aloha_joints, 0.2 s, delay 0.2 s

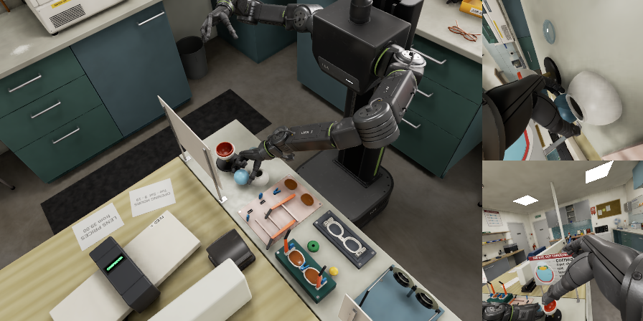R joints 24 73 16 132 87 -48 70, 439 -225 358, 34 84 -42, 90 -17 39, 81, tips 13 -10 103, 18 89 104, 3 90 105, -11 90 102, -24 88 86. L joints 106 27 -128 102 23 -29 16, 610 46 29, 82 17 -55, -5 97 22, 67, tips 13 1 104, 20 -79 105, 5 -80 105, -8 -34 56, -18 -33 50. Torso joints 694. Base. Camera 924 672 1021, -28 -54 -79, -79 59 -13
[1.842, 0.470, -2.235, 1.789, 0.401, -0.507, 0.286, 0.84, 0.013, 0.001, 0.104, 0.020, -0.079, 0.105, 0.005, -0.080, 0.105, -0.008, -0.034, 0.056, -0.018, -0.033, 0.050, 0.423, 1.270, 0.277, 2.297, 1.524, -0.841, 1.216, 1.00, 0.013, -0.010, 0.103, 0.018, 0.089, 0.104, 0.003, 0.090, 0.105, -0.011, 0.090, 0.102, -0.024, 0.088, 0.086, 0.694, 0.000, 0.000, 0.000]

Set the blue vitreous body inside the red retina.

[1.839, 0.471, -2.233, 1.788, 0.397, -0.508, 0.286, 0.60, 0.013, -0.010, 0.104, 0.020, -0.069, 0.105, 0.005, -0.069, 0.105, -0.008, -0.034, 0.055, -0.018, -0.033, 0.050, 0.423, 1.270, 0.276, 2.297, 1.524, -0.840, 1.216, 1.00, 0.013, -0.010, 0.103, 0.018, 0.089, 0.104, 0.003, 0.090, 0.105, -0.011, 0.090, 0.102, -0.024, 0.088, 0.086, 0.694, 0.000, 0.000, 0.000]
